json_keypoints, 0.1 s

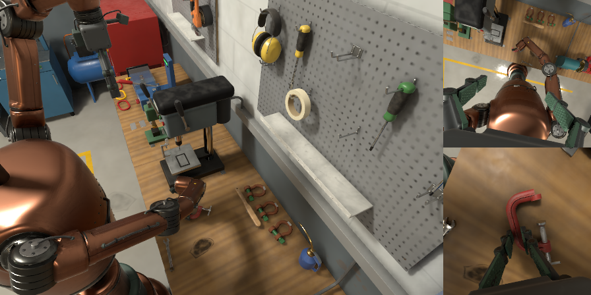R 497 107 927, -1 0 -100, 64 77 -1, 21. L 341 99 1782, 0 0 -100, 0 -100 0, 138. Camera 347 -674 2211, 29 65 -71, 91 -42 -1
{"right": {"points": [497.9, 107.7, 1046.9, 484.0, 91.3, 927.1, 510.0, 122.9, 926.8]}, "left": {"points": [340.8, 98.7, 1902.3, 340.8, 19.5, 1782.4, 340.6, 177.5, 1782.2]}}

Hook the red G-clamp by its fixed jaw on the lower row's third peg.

{"right": {"points": [501.6, 103.0, 1088.6, 493.0, 97.6, 968.6, 506.1, 112.9, 968.7]}, "left": {"points": [340.1, 98.4, 1902.6, 340.2, 19.4, 1782.6, 340.0, 177.4, 1782.5]}}
